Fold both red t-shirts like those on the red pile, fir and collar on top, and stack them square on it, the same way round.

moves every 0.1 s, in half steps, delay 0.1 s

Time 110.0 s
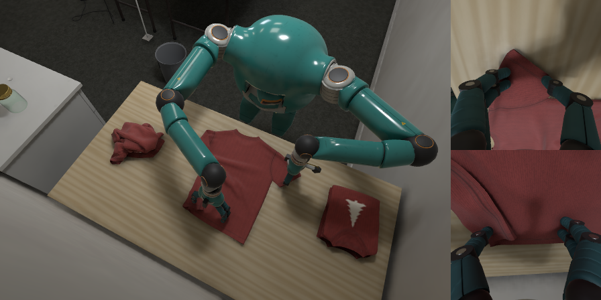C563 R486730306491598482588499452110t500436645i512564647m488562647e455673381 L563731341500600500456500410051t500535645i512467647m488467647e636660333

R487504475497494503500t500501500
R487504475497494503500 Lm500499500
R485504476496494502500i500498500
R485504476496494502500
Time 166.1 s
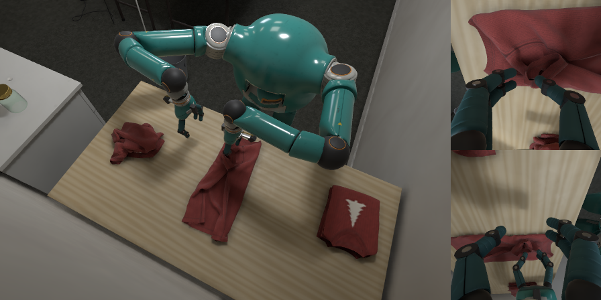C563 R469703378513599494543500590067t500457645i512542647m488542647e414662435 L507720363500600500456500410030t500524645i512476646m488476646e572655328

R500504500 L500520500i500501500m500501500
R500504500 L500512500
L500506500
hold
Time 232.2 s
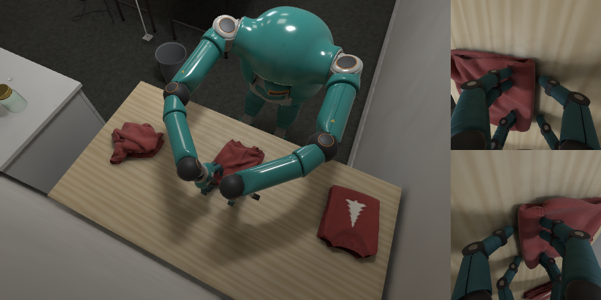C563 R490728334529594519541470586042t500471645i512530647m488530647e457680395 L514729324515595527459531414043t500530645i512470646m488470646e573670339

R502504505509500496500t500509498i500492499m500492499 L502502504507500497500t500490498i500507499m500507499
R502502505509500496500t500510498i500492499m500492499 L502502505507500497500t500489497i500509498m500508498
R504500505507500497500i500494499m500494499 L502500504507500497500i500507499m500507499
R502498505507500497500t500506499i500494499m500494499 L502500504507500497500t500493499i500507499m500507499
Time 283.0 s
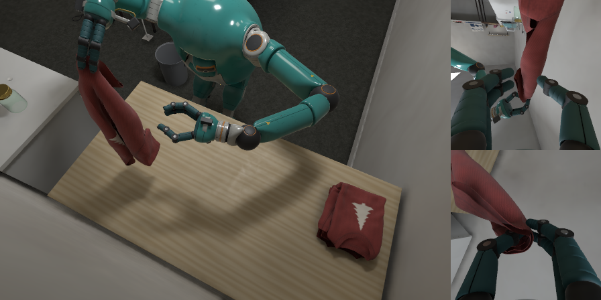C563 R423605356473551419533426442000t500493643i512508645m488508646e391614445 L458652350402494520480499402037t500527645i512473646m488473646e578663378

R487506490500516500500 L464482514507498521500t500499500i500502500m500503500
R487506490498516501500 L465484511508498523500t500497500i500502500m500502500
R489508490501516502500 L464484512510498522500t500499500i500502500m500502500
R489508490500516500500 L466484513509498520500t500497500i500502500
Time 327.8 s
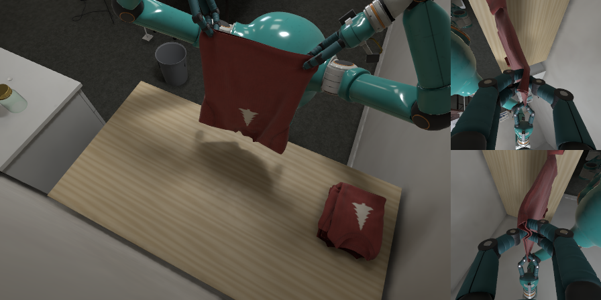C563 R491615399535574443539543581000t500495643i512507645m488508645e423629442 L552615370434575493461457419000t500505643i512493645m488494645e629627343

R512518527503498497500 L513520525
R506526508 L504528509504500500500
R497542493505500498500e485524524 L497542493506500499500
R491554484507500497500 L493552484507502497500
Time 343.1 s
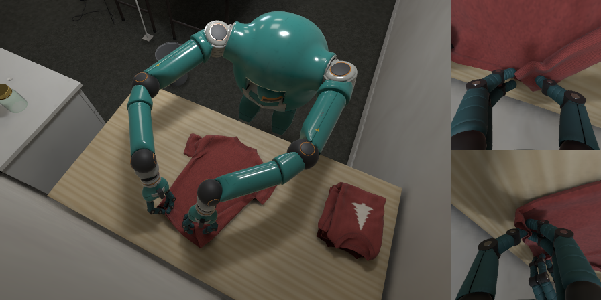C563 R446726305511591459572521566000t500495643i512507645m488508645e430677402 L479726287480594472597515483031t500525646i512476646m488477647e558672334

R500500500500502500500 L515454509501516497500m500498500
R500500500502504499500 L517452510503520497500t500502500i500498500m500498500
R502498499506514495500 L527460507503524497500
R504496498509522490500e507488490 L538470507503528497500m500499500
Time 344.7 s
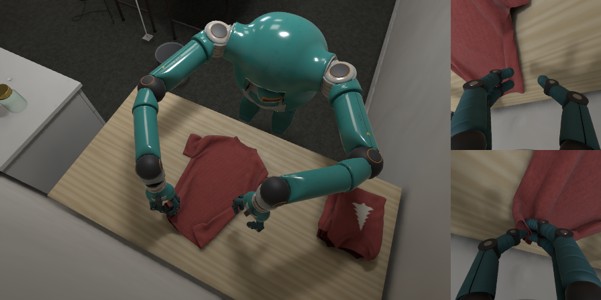C563 R451721303506595471599497511000t500495643i512507645m488508645e438671394 L519705294477597495556508417039t500528646i512473647m488473647e598664324

R515496493502526505500 L551496517498530496500e550492504
R515496493502526505500e518486486 L550496519498530496500
R515498493505526506500 L547496521498532496500
R516494491502524505500 L543496523498532496500
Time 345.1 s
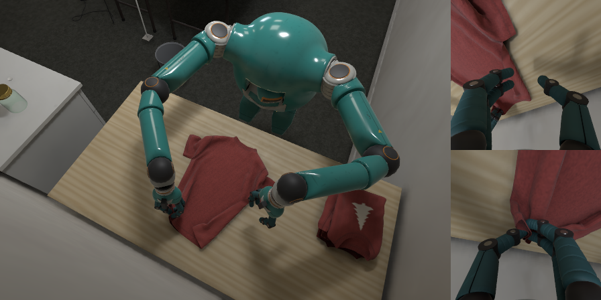C563 R454720301496596473600501492000t500495643i512507645m488508645e442670391 L530704299479598498535506407039t500528646i512473647m488473647e609662325

R516504493502524505500 L541502523498530496500
R512498492502524505500 L539498524499530498500
R515500493501522506500 L537500525499530498500
R516504493499520507500 L537502523497530499500
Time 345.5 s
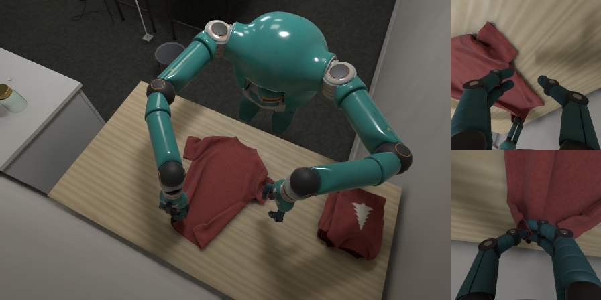C563 R457719300488596476596506474000t500495643i512507645m488508645e447668387 L539704304481598502512504401039t500528646i512473647m488473647e618662327

R516506491497518508500 L535504524497530499500
R516506491497518508500 L535506524499530498500
R516506491497520508500 L533506525500530500500
R517508490497520508500 L530506528498530501500
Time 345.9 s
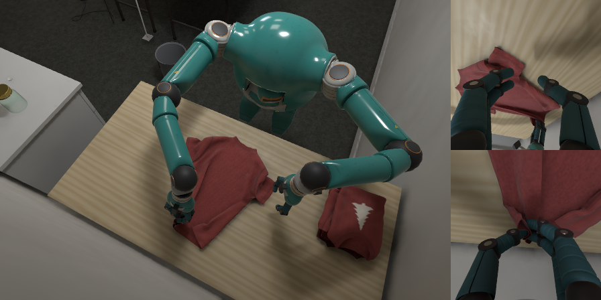C563 R460721298479595477591510460000t500495643i512507645m488508645e452668384 L546705310483598504489503401039t500528646i512473647m488473647e625662329

R517510488497518508500 L527506532497532499500
R515512489497518508500 L527508536499532498500
R515514489496518506500 L527508541498530501500
R515514489494516507500 L524506544496528502500
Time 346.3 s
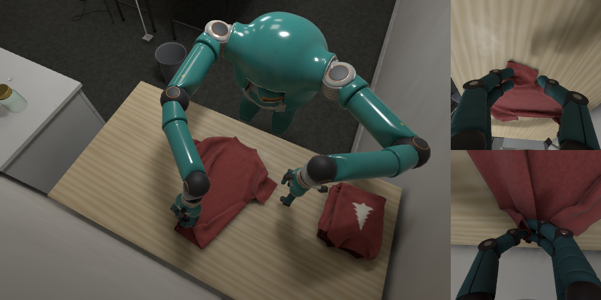C563 R464723295469593478582514445000t500495643i512507645m488508645e461669380 L553707319484598507463501407039t500528646i512473647m488473647e634662333

R510514489494512505500 L521506541496524502500
R507516490495510504500 L517504534498518501500
R504514494497506503500 L511504524500512500500
R502508495498504501500 L507502515500508500500
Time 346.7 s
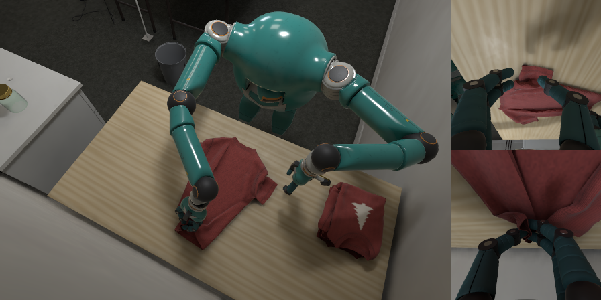C563 R466726294465591478578515439000t500495643i512507645m488508645e465670378 L557708326484598507451499413039t500528646i512473647m488473647e638661335

hold
L501500502
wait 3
R498498501500498500500
R496494502502494499500
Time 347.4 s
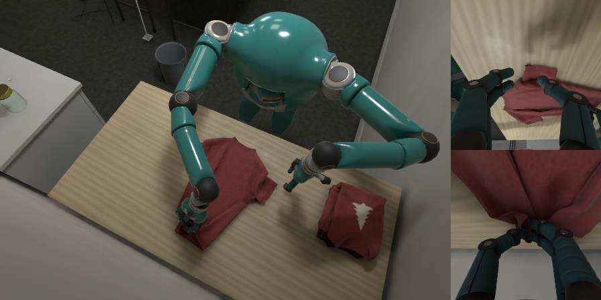C563 R466727293465591477577515438000t500495643i512507645m488508645e466671378 L557708327484598508449499414039t500528646i512473647m488473647e639661335

R492490501501490497500
R487484501502486495500
R482482504503480492500
R482480504504474489500
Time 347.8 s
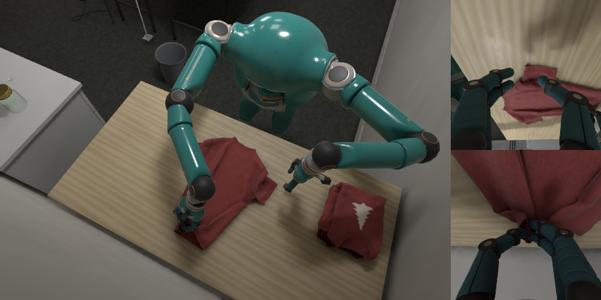C563 R464725293468592476581514444000t500495643i512507645m488508645e462670379 L557708327484598508449499414039t500528646i512473647m488473647e639661335

R477484503503472492500
R478488505501472493500
R476492506499472494500e460492522
R476492506498470495500
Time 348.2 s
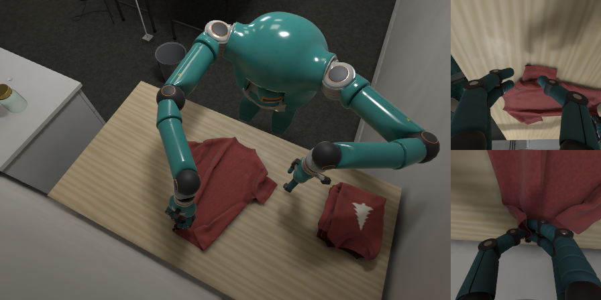C563 R459721294480594472593509464000t500495643i512507645m488508645e452668384 L557708327484598508449499414039t500528646i512473647m488473647e639661335

R479492507498470495500
R479494507497470493500
R478496505497470493500
R476498506498470495500
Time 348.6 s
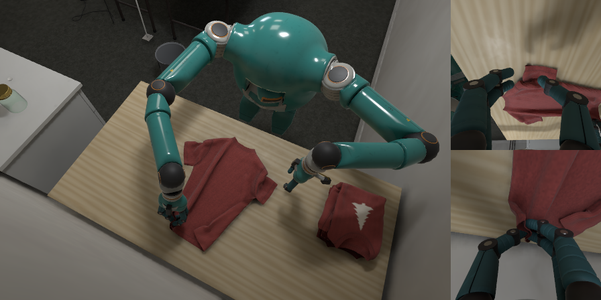C563 R456720296490594467599505484000t500495643i512507645m488508645e446668387 L557708327484598508449499414039t500528646i512473647m488473647e639661335

R480496504498470495500
R481498506498470495500
R481500506497470499500
R480502504498472505500
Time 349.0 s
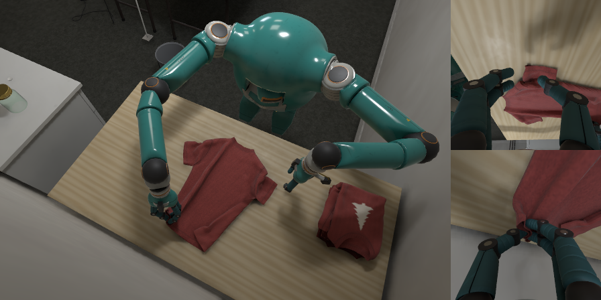C563 R451719297502594465600500507000t500495643i512507645m488508645e441670391 L557708327484598508449499414039t500528646i512473647m488473647e639661335

R484502503497474508500
R485504505494474511500
R483504505493472514500
R483506505495474513500 L500500500
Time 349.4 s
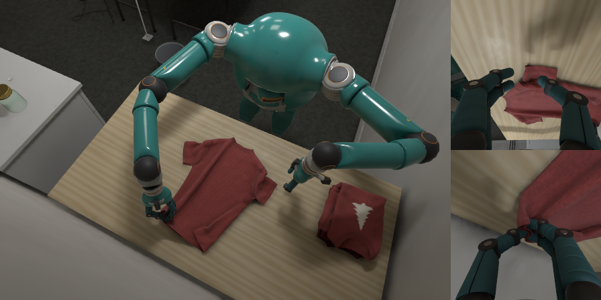C563 R447720298504593462595508530000t500495643i512507645m488508645e438671394 L557708327484598508449499414039t500528646i512473647m488473647e639661335

R486508504495474513500
R486510504495474513500
R485510505495474513500e488498512
R484510503495474513500
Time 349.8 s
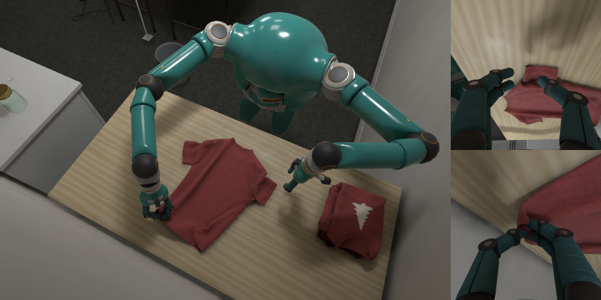C563 R444721299502592460587518545000t500495643i512507645m488508645e436672396 L557708327484598508449499414039t500528646i512473647m488473647e639661335

R484512503495476513500
R486518504496480511500
R488520503498488505500
R492520501
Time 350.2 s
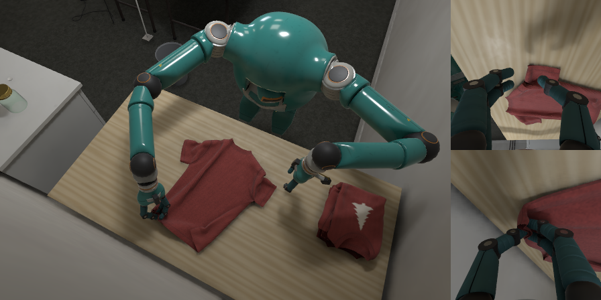C563 R441724299501590457576527559000t500495643i512507645m488507645e433673399 L557708327484598508449499414039t500528646i512473647m488473647e639661335

R494516501
R496510500
Rt500504499i500495499m500496499
Rt500496501i500502500m500502500
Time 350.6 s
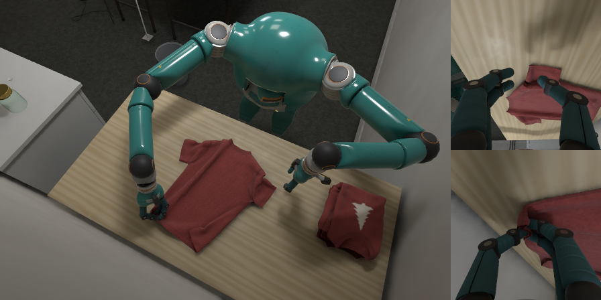C563 R439727300502590457574528561000t500495643i512507645m488507645e433675399 L557708327484598508449499414039t500528646i512473647m488473647e639661335

Rt500491502i500506501m500506501
Rt500490502i500507501m500506501
R500498500t500490502i500509501m500508501
Rt500494501i500506501
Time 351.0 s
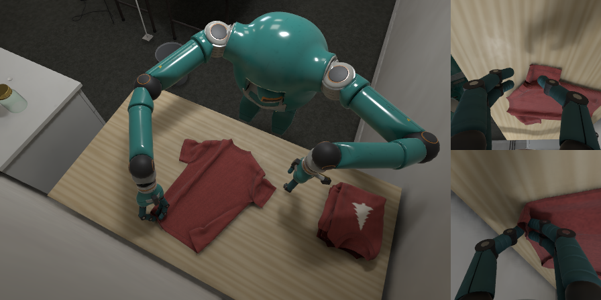C563 R439727300502590457574528561007t500488645i512512646m488512646e433675399 L557708327484598508449499414039t500528646i512473647m488473647e639661335

R500498500i500503500m500503500
Rt500496500i500504500m500504500
R500498500
hold
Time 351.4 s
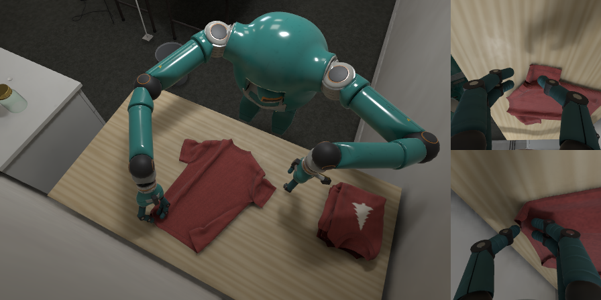C563 R439727299502590457574528561019t500481646i512517647m488517646e433675399 L557708327484598508449499414039t500528646i512473647m488473647e639661335

hold
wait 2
R500494500m500501500
R498488501t500498500i500502500m500502500
R497480503
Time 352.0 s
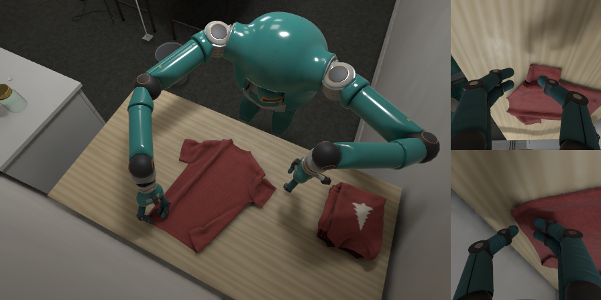C563 R439726299502590457574528561024t500479645i512520647m488520646e433675399 L557708327484598508449499414039t500528646i512473647m488473647e639661335

R496472506t500496500i500504500m500504500
R496462511
R496458515t500496500i500504500m500504500
R494460520504496498500
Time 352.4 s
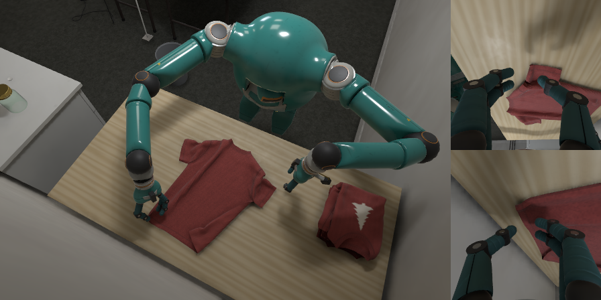C563 R438719301502590457574528561032t500475646i512524647m488524647e431671401 L557708327484598508449499414039t500528646i512473647m488473647e639661335

R493466527506494499500m500502500
R496470541510490498500
R498470554512488497500t500499500i500501500m500501500
R503472566512488497500e472476541
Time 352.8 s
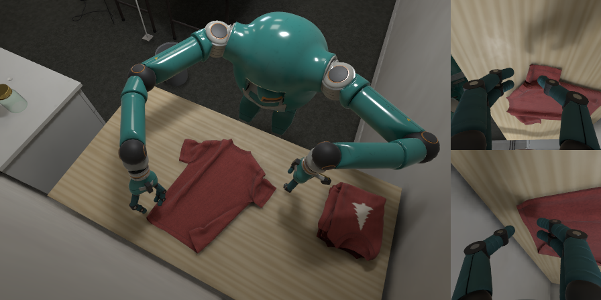C563 R437713307504592461572524565036t500473646i512526647m488526647e429668404 L557708327484598508449499414039t500528646i512473647m488473647e639661335

R506476576512488497500t500499500i500501500m500501500
R508480582514488498500
R511482583514488498500t500499500i500501500m500501500
R512490582514488496500m500501500
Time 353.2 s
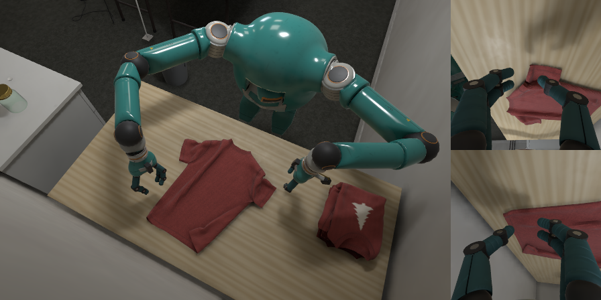C563 R438707324509595470566517573038t500472646i512527647m488527647e422664414 L557708327484598508449499414039t500528646i512473647m488473647e639661335

R515494579512488497500
R517496573510486498500
R518498569508484499500e483486545
R518502569506484499500
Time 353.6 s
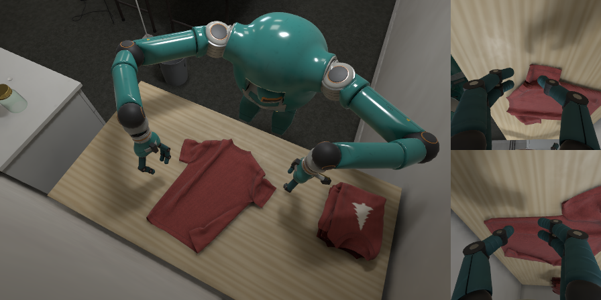C563 R442705343513597479558509581039t500471646i512527647m488528647e416661427 L557708327484598508449499414039t500528646i512473647m488473647e639661336

R519502568506484499500
R522504569507484501500
R522502569507484501500
R524506568506484499500
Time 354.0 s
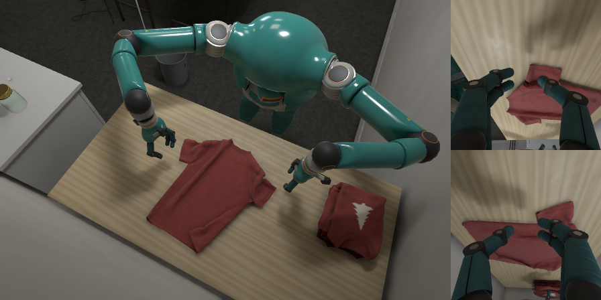C563 R446706357514598485549507587039t500471646i512527647m488528647e414660435 L557708327484598508449499414039t500528646i512473647m488473647e639661336

R523508562506484499500
R521506552506486499500
R518506540504490498500
R512504527502494499500
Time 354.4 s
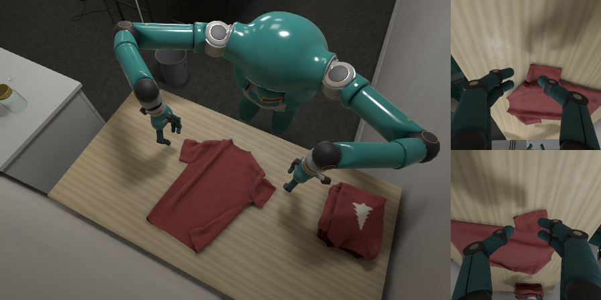C563 R451707370515598491538503592039t500471646i512527647m488528647e413658444 L557708327484598508449499414039t500528646i512473647m488473647e639661336

R507504516
R501502508
hold
hold
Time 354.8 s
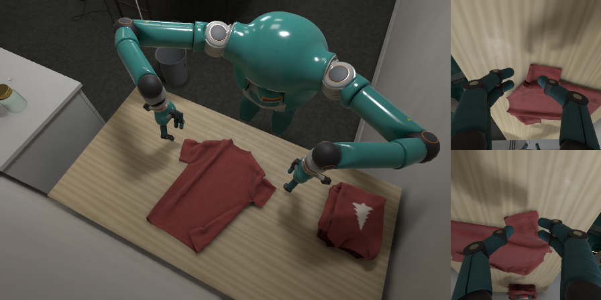C563 R453708375516598492536502593039t500471646i512527647m488528647e412658447 L557708327484598508449499414039t500528646i512473647m488473647e639661336

hold
R502500499502502499500
R502500499502506499500
R501500502500512500500 L499500498
R501500502500518500500 L499500498499502498500
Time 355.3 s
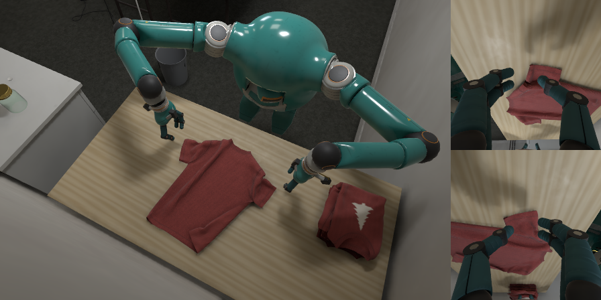C563 R453708375516598492538501593039t500471646i512527647m488528647e412658446 L557708327484598508449499414039t500528646i512473647m488473647e639661336

R502500504502526499500e502490505 L499500498
R503500503504532498500 L497500497
R503500503504534498500 L497500497499500498500
R503500503504534500500 L497500497
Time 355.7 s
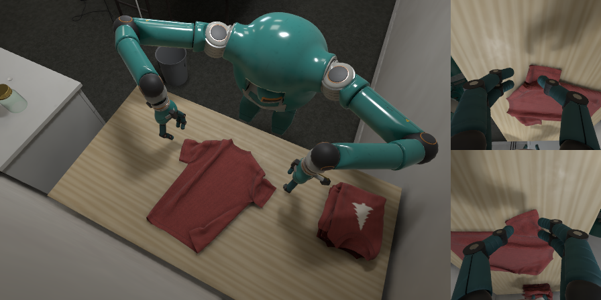C563 R453708375515598491554500584039t500471646i512527647m488528647e413657448 L557708327485599508448499414039t500528646i512473647m488473647e638662335

R503502503504536500500 L497502497499502498500
R503500503502536499500
R503500503502534499500 L497500499497500499500
R503502503504534498500 L497500497497500499500
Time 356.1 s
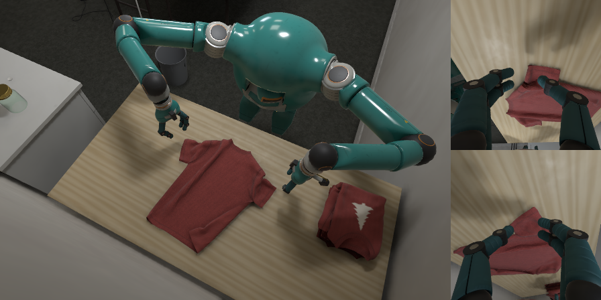C563 R454708376513599489575498566039t500471646i512527647m488528647e413656448 L556708326487599507448499415039t500528646i512473647m488473647e637662334

R503502503504534498500 L497502497499502498500
R503502503504536498500 L497502497
R505502502504536498500 L497502499499500498500
R505502502502534499500t500501500m500499500 L496502500498500496500
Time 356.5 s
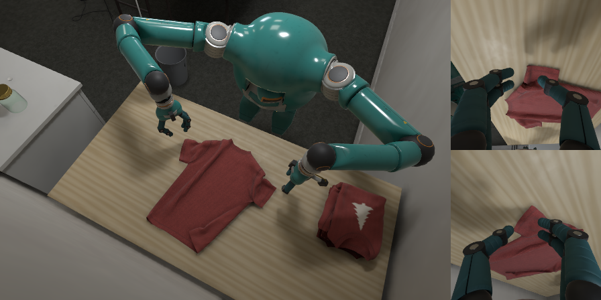C563 R455708376511599488590495544039t500471646i512527647m488528647e413656448 L556708325488599506447499415039t500528646i512473647m488473647e635662333

R503502503502534499500 L496502500
R503502501504536498500 L497502499499502498500
R504502500504536498500e502492495 L497502499
R504502500504536498500 L495502498499502498500
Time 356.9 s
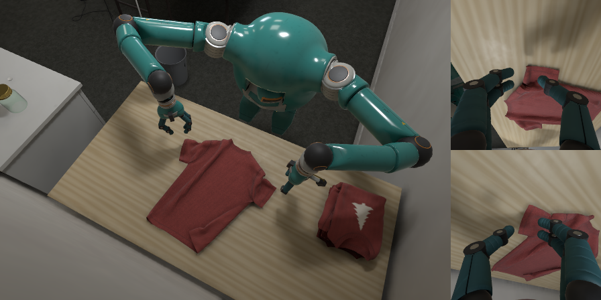C563 R455709377508599488598494518038t500472646i512527647m488527647e413656448 L555709325490599505446499416039t500528646i512473647m488473647e634662332

R503502501502536499500 L493502499
R505502502502534499500i500499500 L494502501499500498500t500499500i500501500m500501500
R505502502504534498500 L496502500497500499500
R504502500504536498500 L497504499497502499500
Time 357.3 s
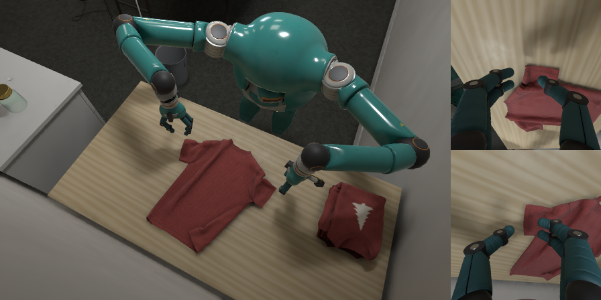C563 R457709377506599488599493488038t500472646i512527647m488527647e413655447 L554709325491599505446499416038t500528646i512473647m488473647e632663331

R504504500504536498500 L496504500499502498500
R504504500504534498500 L496504500
R504504500504534498500 L496504500499500498500
R504504500502536499500m500499500 L496506502498500496500
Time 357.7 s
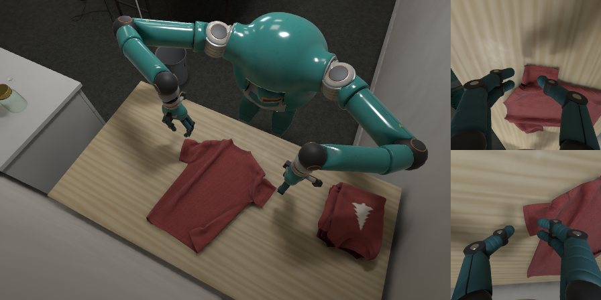C563 R457710377504599489593492465038t500472646i512527647m488527647e413655445 L553710325492600504445499417037t500528646i512474647m488473647e631663331

R504504500503536501500 L495504502
R504504500504534500500 L494504501499502498500
R504506500504534498500 L496504500
R504506500504536498500 L496506500499502498500
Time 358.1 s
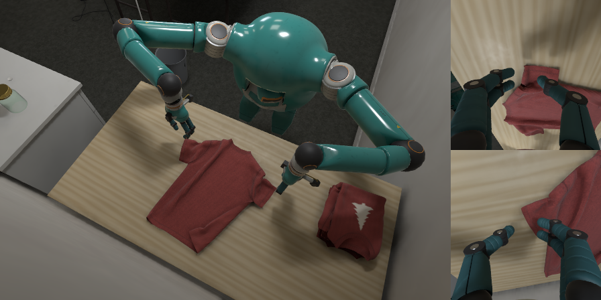C563 R458711377502600491578493438037t500472646i512527647m488526647e413656442 L552711325494600503444499417037t500528646i512474647m488473647e628664330

R504506500504536498500 L494506501
R504506498502536499500t500501500i500499500m500499500e501496493 L494506501499500498500t500499500i500501500m500501500
R504506498502534499500 L495506502499500498500
R504504500502534499500 L495506502
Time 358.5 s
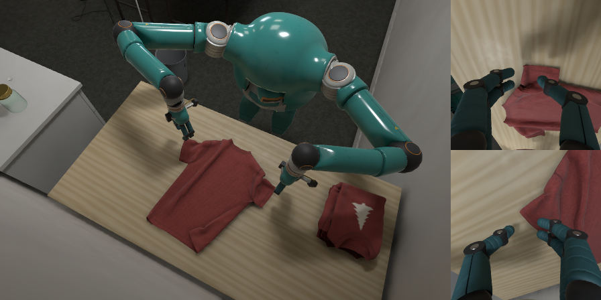C563 R459712377500600492561494421037t500472646i512526647m488526647e413656441 L551712325495600503444500417037t500527646i512474647m488474647e627664329

R504506500504536498500 L495506502499502498500
R504506498504536498500 L494508501
R504508498504536498500m500501500 L494508501497500499500
R504508498502534499500m500501500 L495508502499500498500
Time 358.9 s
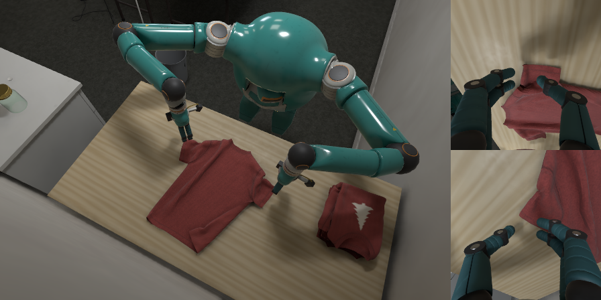C563 R460714377500600494538495408036t500473646i512526647m488525647e414656439 L549714325497600502443500418035t500527646i512474647m488474647e625665329

R504508498502534499500m500500501 L495506502499502498500
R504508498504534498500m500499500 L495506502499502498500
R504508498504536498500m500499500 L495508502
R504508498502536499500e503496492 L495510502499500498500
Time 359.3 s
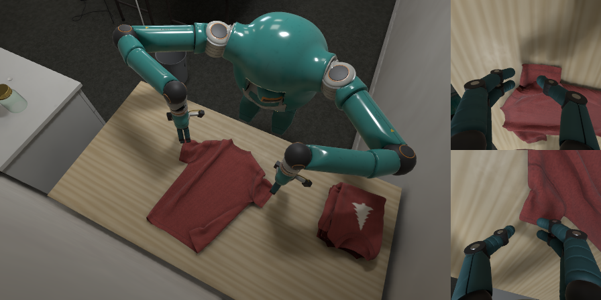C563 R461715377499600497512497401036t500473646i512526647m488526647e414657436 L548715326498600501442500418035t500527646i512474647m488474647e623666328

R505508498502536499500 L495510502498500496500
R505508498504534498500t500501500i500499500 L495510502m500501500
R504512498504530498500 L493512503499502498500
R504518498502522499500 L493516503
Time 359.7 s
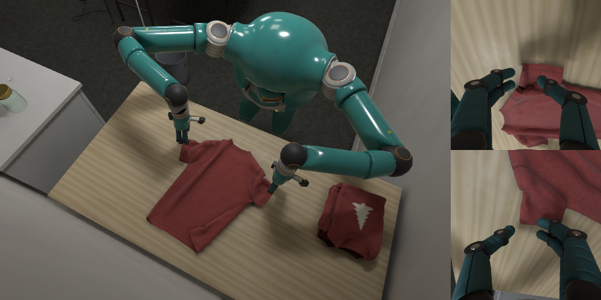C563 R462717376500600499485499401035t500473646i512526647m488525647e415657434 L547717326500600501442500418035t500527646i512474647m488474647e621667327

R504532498500512500500 L493532503
R504544498 L491546504e495512498
R504546498500500500500 L491546504e495514498
R504540498 L493538503
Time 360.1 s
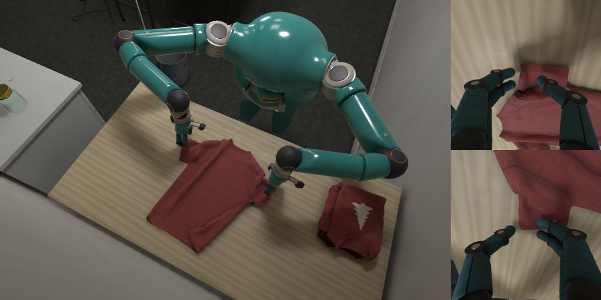C563 R463725376500600500474500403034t500474646i512525647m488525647e415661432 L545725327500600501441501419035t500527646i512474647m488475647e619670326

R504528498 L496528502
R502516499 L498516501
hold
hold
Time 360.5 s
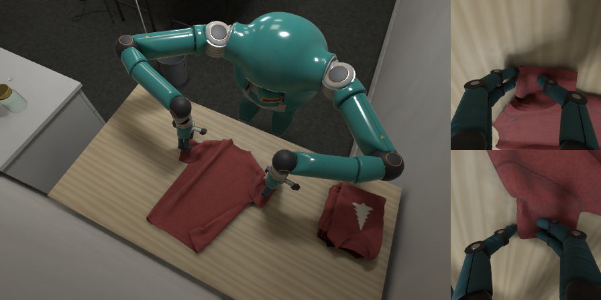C563 R463730376500600500474500403034t500474646i512525647m488525647e415663432 L544731328500600500441500419035t500527646i512474647m488475647e619672326

Lt500499500
Ri500501500
hold
L500502500
Lt500498500i500503500m500502500
Rt500504499i500497499m500497499 L500502500t500496499m500503499
Rt500502500i500498500m500498500 L500502500t500498500m500502500
Rt500504499i500497500m500497500 Lt500496499i500502499m500503499
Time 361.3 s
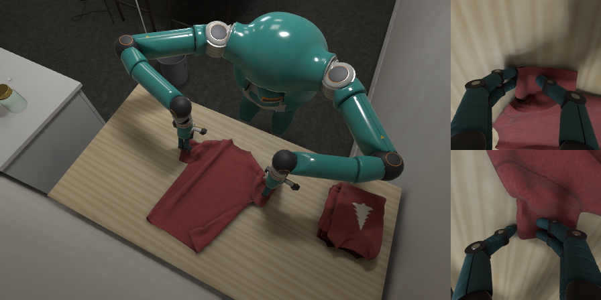C563 R463730376500600499474499403033t500475645i512524646m488524646e415663432 L544731328500600500441500419031t500525645i512476647m488476646e619673326

Rt500502501 Lt500494498i500504499m500505499
Rt500503500 Lt500490497i500507498m500508498
Rt500506498i500495499m500495499 Lt500491497i500507498
Rt500510496i500492498m500492498 Li500506499m500505499
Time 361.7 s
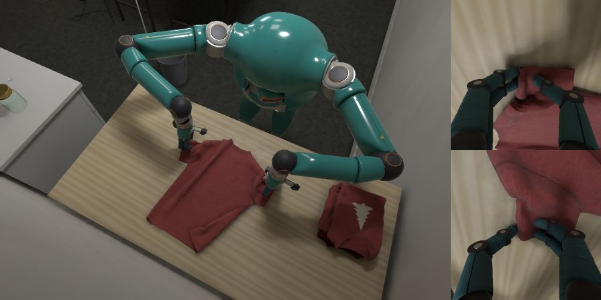C563 R463730376500600499474499403027t500478645i512522646m488522646e415663432 L544731328500600500441500419020t500518644i512480645m488482645e619673326

Rt500509497 Lt500496500i500504500m500504500
Rt500506498i500494499m500495499 Lt500497500i500503500
Rt500504499i500496499m500496499 Lt500497500i500503500m500503500
Rt500503500i500496500m500496500 Lt500497499i500504499m500504499
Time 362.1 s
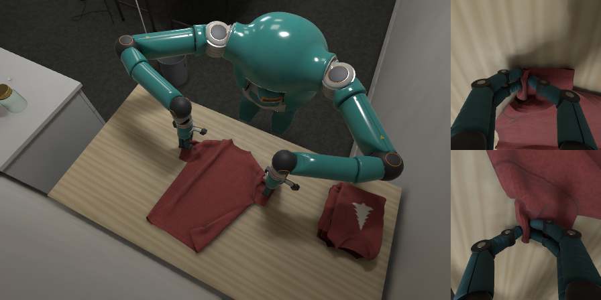C563 R463730376500600500475500403010t500488642i512515644m488515644e415663432 L544731328500600500441500419008t500512642i512486645m488487645e619673326

Rt500503500 Lt500497500
Rt500503500i500497500m500497500 Lt500497500i500503500m500503500
Rt500503500i500497500m500497500 Lt500497500m500503500
Rt500503500i500497500m500497500 Lt500497500i500503500m500503500
Rt500503499i500497499m500497499 Lt500497499i500503499m500503499
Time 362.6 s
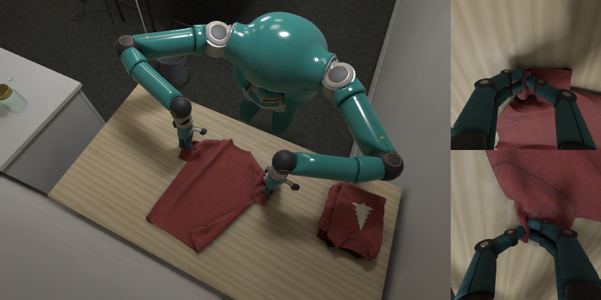C563 R463730376500600500475500403000t500493642i512510644m488510644e415663432 L544731328500600500441500419000t500507642i512490644m488492644e619673326

Rt500503499i500496499m500496499 Lt500496499i500504499m500503499
Rt500503499 Lm500504499
hold
Li500504499
Rt500504499i500497499m500496499 Lt500496498
Lt500495498m500504499
hold
Ri500496499 Li500504499
hold
Rt500504499
Rm500495499 Li500505498
hold
Rt500505498i500495498 Lm500504498
Rm500495498
R498500501499498498500t500506498 L502498499499502503500
R496496502 L506494499
